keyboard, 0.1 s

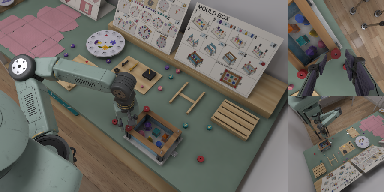R -68 861 483, 0 100 0, -95 0 -31, 44. Base. Camera 987, 0 81 58, 100 0 0

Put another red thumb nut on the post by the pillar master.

> a7 r2 w8 q3 z3
